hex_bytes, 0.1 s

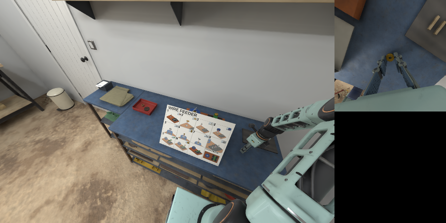R 528 719 347, 0 100 4, 93 -1 38, 26. Base. Camera 1543, 0 71 70, 100 0 0

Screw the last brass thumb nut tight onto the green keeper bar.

80B804715806808800FDA800800800
